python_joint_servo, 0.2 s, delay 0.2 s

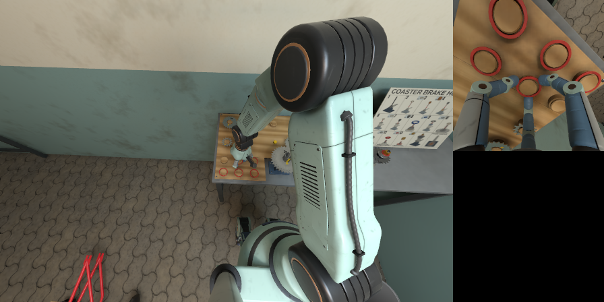R joints -23 35 122 -9 16 -65, 353 162 805, 0 1 -100, -10 100 1, 38, tips 0 -27 146, 24 14 147, -24 13 146. Torso joints 278. Base. Camera 36 212 1509, 46 2 -89, 4 -100 0
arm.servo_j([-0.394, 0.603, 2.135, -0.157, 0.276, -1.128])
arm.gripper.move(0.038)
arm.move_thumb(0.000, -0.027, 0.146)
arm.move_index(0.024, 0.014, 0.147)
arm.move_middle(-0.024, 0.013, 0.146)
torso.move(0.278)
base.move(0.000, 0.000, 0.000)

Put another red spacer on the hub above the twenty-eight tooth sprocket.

arm.servo_j([-0.395, 0.576, 2.140, -0.146, 0.297, -1.139])
arm.gripper.move(0.024)
arm.move_thumb(0.000, -0.023, 0.145)
arm.move_index(0.019, 0.011, 0.145)
arm.move_middle(-0.020, 0.012, 0.145)
